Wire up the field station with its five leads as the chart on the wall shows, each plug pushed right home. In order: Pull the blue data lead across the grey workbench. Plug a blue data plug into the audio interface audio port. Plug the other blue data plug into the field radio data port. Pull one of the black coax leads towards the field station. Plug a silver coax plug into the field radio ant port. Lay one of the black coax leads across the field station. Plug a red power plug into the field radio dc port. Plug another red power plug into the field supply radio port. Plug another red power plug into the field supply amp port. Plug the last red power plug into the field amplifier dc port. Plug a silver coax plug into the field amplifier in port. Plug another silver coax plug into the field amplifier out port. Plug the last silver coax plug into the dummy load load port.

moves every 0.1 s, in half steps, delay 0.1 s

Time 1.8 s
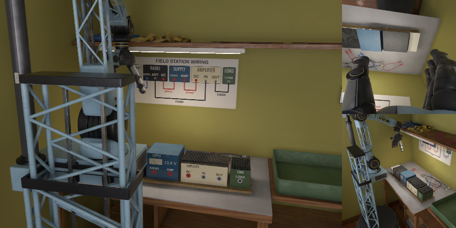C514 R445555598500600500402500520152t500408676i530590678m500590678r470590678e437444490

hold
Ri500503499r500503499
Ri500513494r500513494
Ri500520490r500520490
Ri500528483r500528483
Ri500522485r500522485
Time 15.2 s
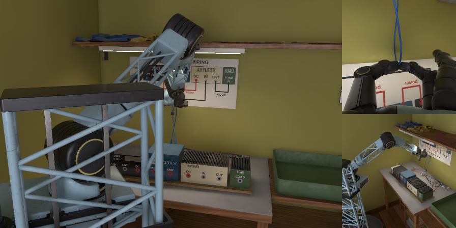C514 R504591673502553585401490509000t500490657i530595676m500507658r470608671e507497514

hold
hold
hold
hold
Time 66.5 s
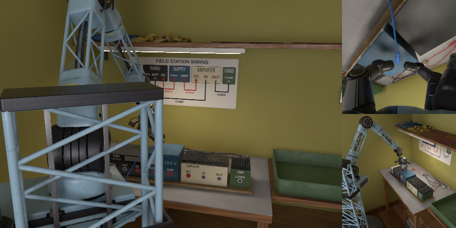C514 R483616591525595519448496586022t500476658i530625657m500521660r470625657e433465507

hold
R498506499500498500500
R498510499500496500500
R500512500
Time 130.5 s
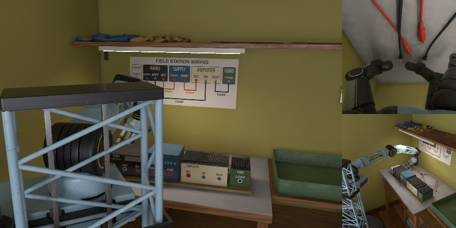C514 R438651674470595505471496404028t500473658i530624657m500525660r470625657e454550560

hold
R498502496
R497506493502502501500
R495508492502504501500
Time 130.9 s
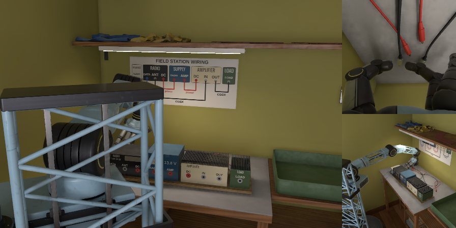C514 R438651673470595506471497404028t500473658i530624657m500525660r470625657e454549560

R494508494
R497508498
R498510499
R501512498
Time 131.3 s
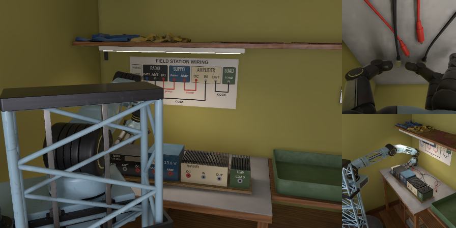C514 R437653672469595507469497405028t500473658i530624657m500525660r470625657e454547559

R500510500
R500510500
R500510500
R500512500
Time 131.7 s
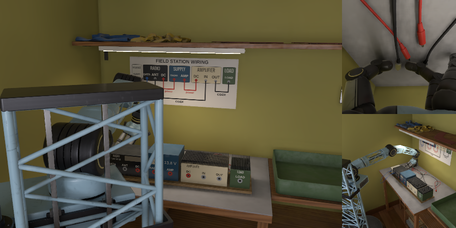C514 R437656672469595507470497405028t500473658i530624657m500525660r470625657e455549560

R500512500
R500512500
R500510500
R501514498i500499501
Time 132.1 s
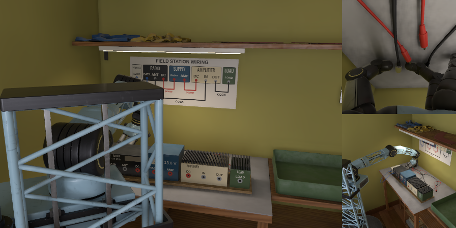C514 R437658672469595507470497405028t500474657i530625656m500525660r470625657e455550560

R500500500t500499501i500499501
hold
hold
hold
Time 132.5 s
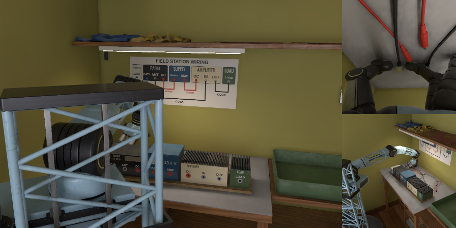C514 R437658673469595507470497405028t500473657i530625657m500525660r470625657e454550560

Rt500499501i500499501
hold
R498500499t500502500m500498500
R496500499t500505500m500495500
R494500501i500500501
Rm500495500
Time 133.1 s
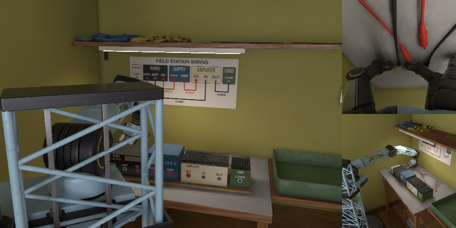C514 R436658672469595507470497405023t500476658i530625657m500522660r470625657e454550560

Rt500503500m500495500
Ri500499500m500495500
Rt500503500m500495500
Rt500501499m500497499
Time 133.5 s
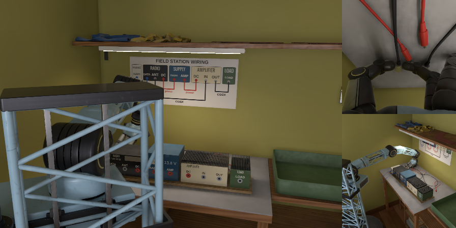C514 R436658673469595506470497405015t500479658i530624658m500517660r470625657e454550560

Rt500510494i500499501m500484490r500495504
Rt500518489i500496504m500472480r500493506
R499502502500500500500t500522486i500492507m500467475r500493506
R499502502494500501500i500489508m500469477r500492506
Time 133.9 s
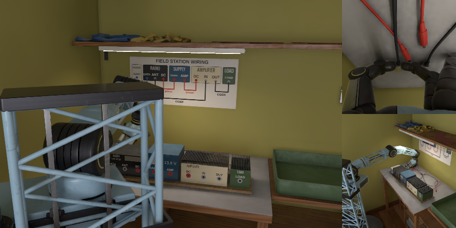C514 R436657672469595506470496405010t500481656i530622659m500514658r470620661e454551560

R500500500491500503500t500522487i500490508m500467476r500492506
Ri500492506r500492506
Rt500521487i500492506r500492505
Rr500492505
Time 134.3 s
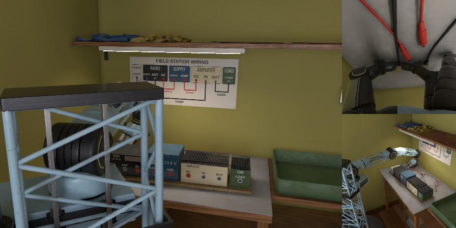C514 R436657672468595501470491405010t500482656i530615665m500515659r470611668e453558561

Rr500492505
Rr500492505
hold
hold
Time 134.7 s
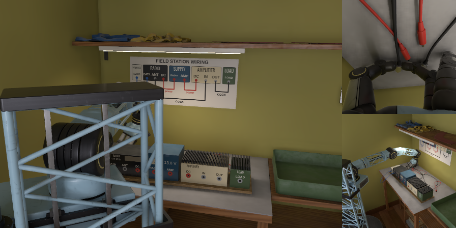C514 R436657672468595501470491405010t500482656i530613667m500515659r470601674e453558561

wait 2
Ri500508494m500466475r500510493
Ri500515487r500519488
Ri500516486r500521486
Rr500519485
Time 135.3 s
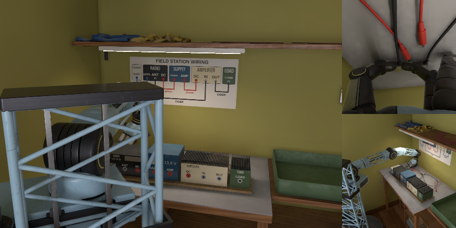C514 R436658672468595501470491405010t500482656i530618663m500515659r470607670e453558561

Ri500501499
Ri500497503
Ri500496504
hold
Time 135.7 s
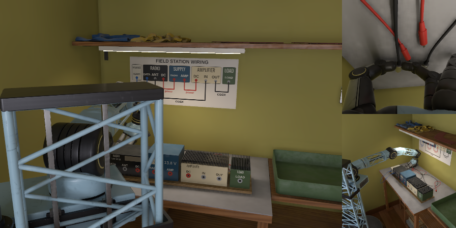C514 R436658672468595502470491405010t500482656i530626656m500515659r470622659e453557561

hold
R500484500500502500500
R499464497
R497428493502506501500
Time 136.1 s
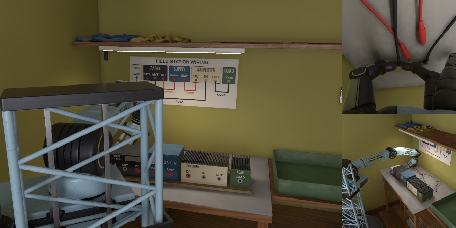C514 R436654672468595502469491405010t500482656i530624658m500515659r470622659e454554560

R494404487503510499500
R492400476501512498500e514382471
R486414467498516499500e526392464
R481424459500518500500e536394459
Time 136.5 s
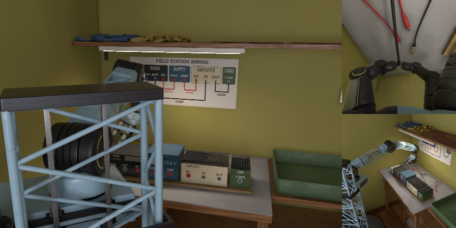C514 R435637669469595506461493408010t500482656i530624658m500515659r470622659e456535556

R477430447500522500500e543394449
R471438435498526499500e543400445
R466442425497530501500e539402440
R462440415499532502500e533400431
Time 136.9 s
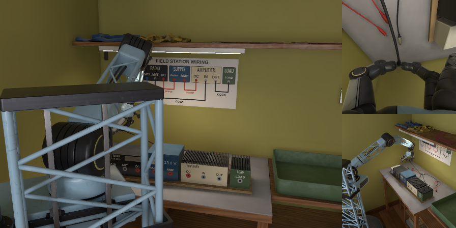C514 R428621654471595513442494419010t500482656i530624658m500515659r470622659e466506542

R460444407497532501500e513400429
R461456403497532501500
R461472398494530501500
R462482389494528501500
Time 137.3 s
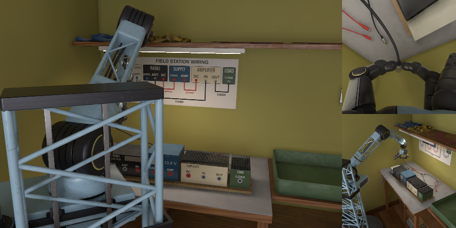C514 R420612636474595519426493434010t500482656i530624658m500515659r470622659e466489530

R465492386494528501500
R463500385492526502500
R464506383492526502500
R464506383493526503500
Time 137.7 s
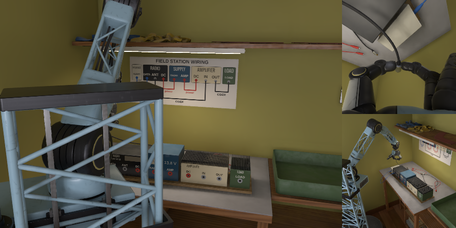C514 R412611612477595521413490451010t500482656i530624658m500515659r470622659e458472515

R468508381493526503500
R471510383491526503500
R476518386490526505500
R482524388490528508500
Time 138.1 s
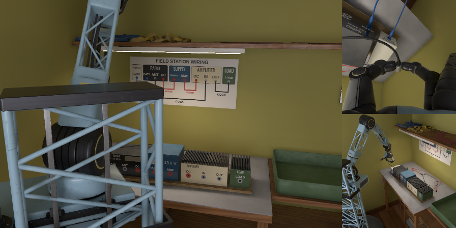C514 R405613586479595521405486471010t500482656i530624658m500515659r470622659e449461501

R493530390491532511500
R499534392490532512500
R505534405491528513500
R512532427494524513500
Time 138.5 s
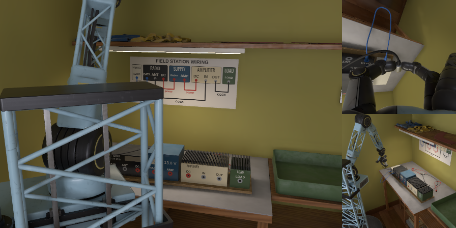C514 R404620562476595521403477495010t500482656i530624658m500515659r470622659e448456493

R516528439494522513500
R521526454497518512500
R527520477500512512500
R530516494500508512500
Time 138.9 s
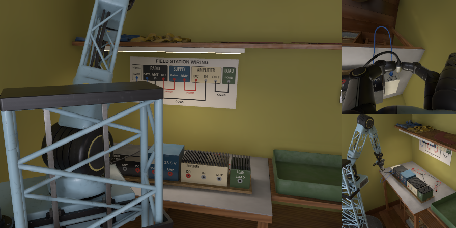C514 R407626550471593523406468511010t500482656i530624658m500515659r470622659e458458493

R533516500501506510500
R533516497501506510500
R533516497502506511500
R537516505502506511500
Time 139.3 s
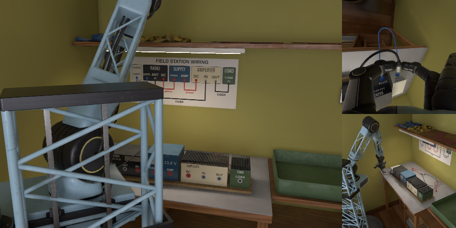C514 R415629549465590526410460515010t500482656i530624658m500515659r470622659e480465495

R548518515504506512500
R555520522506506513500
R560520525505506515500
R559524531505506515500
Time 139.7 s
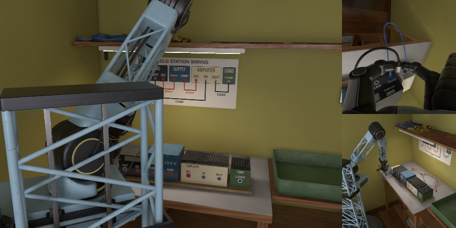C514 R426633554457585530415451518010t500482656i530624658m500515659r470622659e503477493

R557532537506506516500
R558536543506506516500
R554538545505504515500
R543538547505502515500
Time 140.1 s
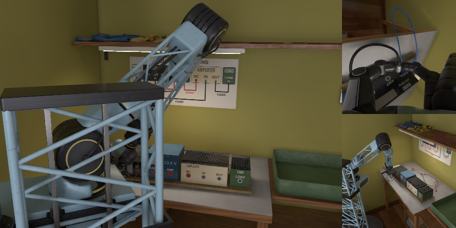C514 R436640561450579534421442519010t500482656i530624658m500515659r470622659e522491490

R531532540504502512500
R520522528503502507500
R507510512
R502504504
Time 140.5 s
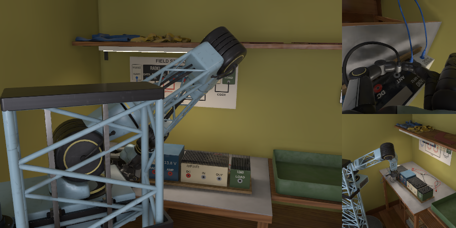C514 R442646569444575536425436518010t500482656i530624658m500515659r470622659e536508489

hold
hold
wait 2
R499500502
R501500506503502499500
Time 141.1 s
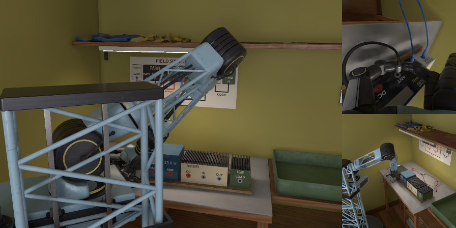C514 R442646569445575537425436518010t500482656i530624658m500515659r470622659e536509489

R502498508504504501500
R503498509506504499500
R503498509506504499500
R502500508
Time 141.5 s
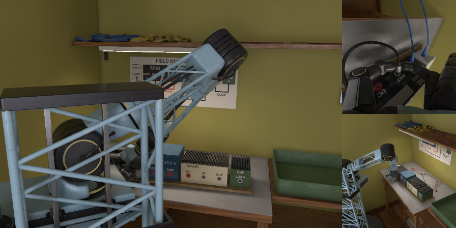C514 R443646571446574540426436518010t500482656i530624658m500515659r470622659e537510488

R500502507
R500502507
R498502506
R499500504
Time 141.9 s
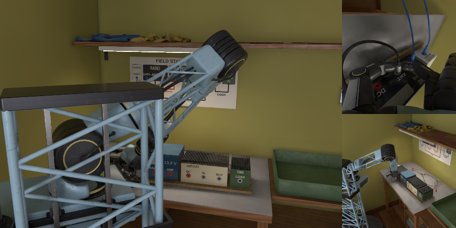C514 R443646573446573541426436518010t500482656i530624658m500515659r470622659e537511489

R499500504
R499500504
R499502504
R500502507
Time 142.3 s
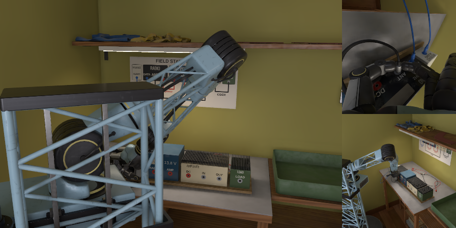C514 R443647573446573541426436518010t500482656i530624658m500514659r470622659e537511490

R498498499
hold
hold
hold
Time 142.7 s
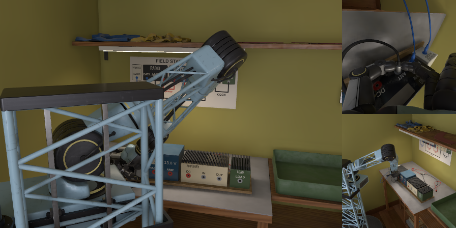C514 R443646573446573542426436518010t500482657i530624658m500514659r470622659e537511490

hold
hold
R499500502503500499500
R499500509506502499500
R502500516507504497500
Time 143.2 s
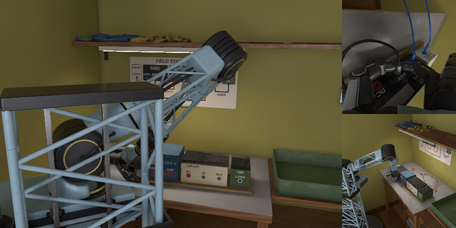C514 R443647573446573542426435518010t500482657i530624658m500514659r470622659e537511490

R502502518507504497500
R501500517506504499500
R502500518
R502500518503502499500
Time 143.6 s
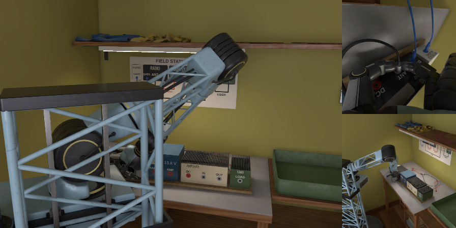C514 R443647575448572546426436518010t500481656i530624658m500514659r470622659e538513490

R502500518
hold
R502498516
hold
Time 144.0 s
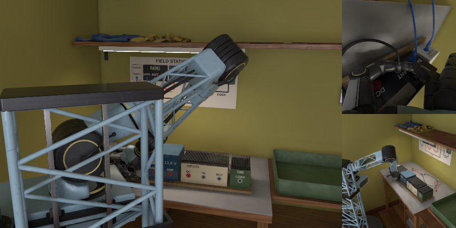C514 R443647576449572548426435518010t500481656i530624658m500514659r470622659e538514490

hold
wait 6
R499498502t500513493m500478487r500503497
R501498503t500502499m500495498r500501499
R499498504t500499500m500499500r500501500
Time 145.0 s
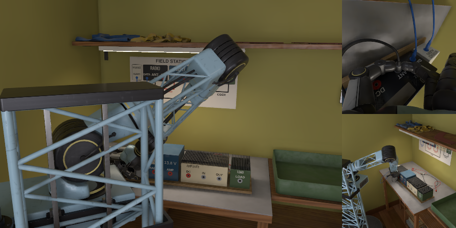C514 R443647576449571548426435518010t500481657i530624658m500514659r470622659e538514490

R499498504m500500499r500501499
Rt500500499m500500499
Rt500500499m500501499r500500501
Rt500497499m500504500r500501500
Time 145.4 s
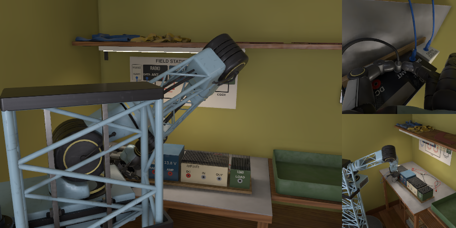C514 R443647576449572548426435517014t500479657i530624658m500516659r470622659e538513490

Rt500493500m500510500r500501499
Rt500490501i500501499m500511501r500502498
Rt500493501m500507501
Rt500498501
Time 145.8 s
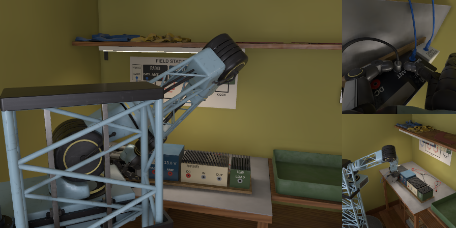C514 R443647577449572548426435517027t500473657i530624658m500524659r470623659e538513490

Rt500499501r500501499
R501500498t500504501m500499500
R506490494499498497500t500502501m500500501
R509478489498498496500t500506499i500499500m500493497r500498502
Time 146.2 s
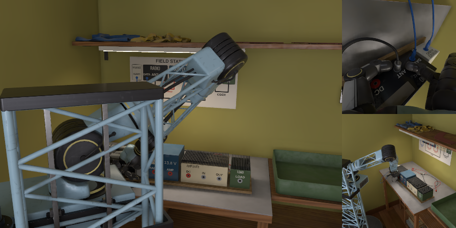C514 R444646576449572547425436517030t500473657i530623658m500526660r470624657e537511490

R516460482494498491500t500511495i500497503m500483492r500493506
R523446479492496487500t500517492i500494505m500475486
R522442481493496486500t500498502i500505496m500503503r500502498
R517446485491496485500
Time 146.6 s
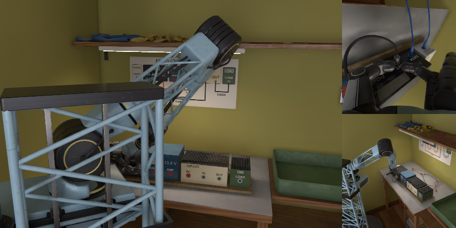C514 R448637572454578543420442518000t500484653i530618663m500507651r470619662e526492485

R513448492491496485500
R510448495492496483500
R511450498492498480500r500501499
R508452505489498476500e382418497
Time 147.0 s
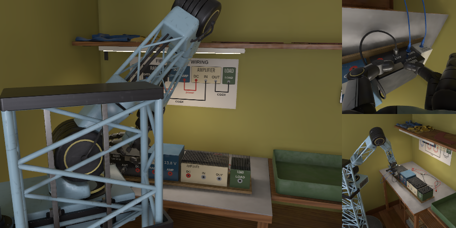C514 R451626570463585538414454519023t500476658i530624657m500522660r470624657e507473482

R504450512489498476500e382428497
R507454522489500476500e388442503
R510460535492500476500e400460514
R511466545492500476500e415474521
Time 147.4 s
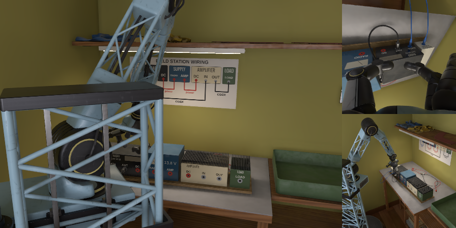C514 R453617573476592532408468521024t500475658i530625657m500522660r470624657e489462482

R512470551493500478500e429484528
R513478554494500480500e440494533
R511488545497500483500
R506494530498500489500
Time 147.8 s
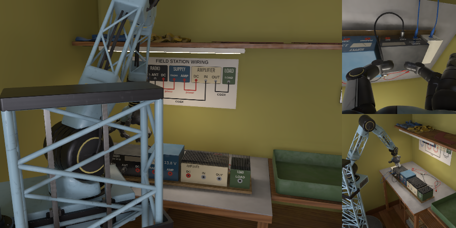C514 R457610584492596527404486522024t500475658i530625657m500522660r470625657e473459488

R505496515
R503498507499500497500
hold
R498500499
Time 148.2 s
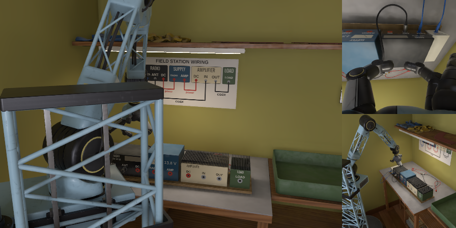C514 R458610587495597525403489522024t500475658i530625657m500522660r470625657e471459490

hold
hold
R506504502499500497500t500503500m500498500
R513508502497500493500t500503499i500499501m500497499r500499501
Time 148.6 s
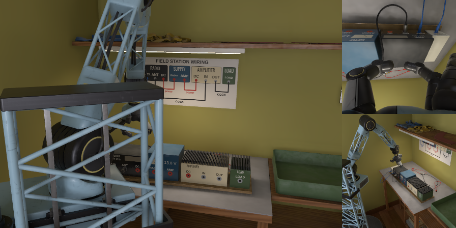C514 R458610587496597525403490522024t500475658i530625657m500522660r470625657e470459490

R524516504493500488500t500507497i500496503m500491496r500495505
R533522507491500485500t500500499i500500499m500499500r500501500
R538530508489502483500t500503499i500498501m500495498r500498502
R536534507489502483500t500499501i500503498m500503502r500502498
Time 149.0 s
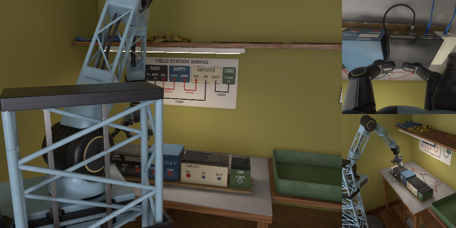C514 R463613588503598521403498522014t500480656i530622659m500516658r470623659e468461494

R527534506493502486500
R515532503497500491500t500499501m500503502
R507524500r500503497
R503516499
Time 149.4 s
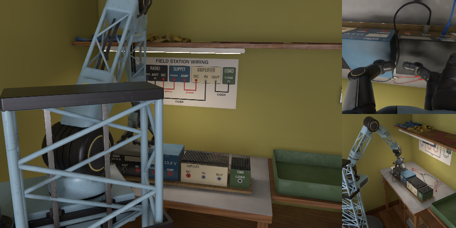C514 R469620589512598516403508523017t500479657i530625657m500519659r470622659e465465502

hold
Rr500504496
hold
hold
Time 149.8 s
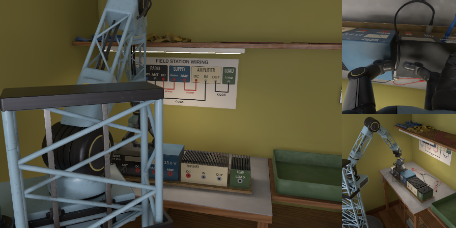C514 R470622589512598516403509523017t500479658i530624658m500519660r470622659e465466504

Rt500502500m500499500r500503498
Rt500505500m500495500
hold
Rt500504500m500495500
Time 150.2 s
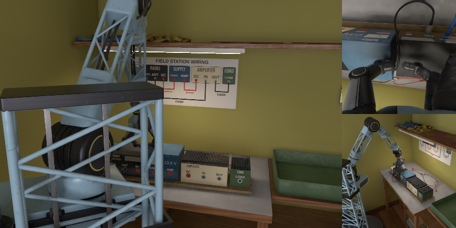C514 R470622589512598516403509523011t500482658i530624658m500516660r470624657e465466504

Rt500504500m500495500
Rm500495500
Rt500504500m500495500
Rt500504500m500495500
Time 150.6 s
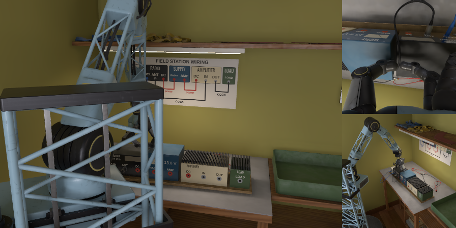C514 R470622589512598516403509523003t500485658i530624658m500511660r470625657e465466504

Rt500505500m500495500
Rt500505499m500494499
Rt500509494i500499501m500485491r500497503
Rt500518487i500495504m500472479r500493506
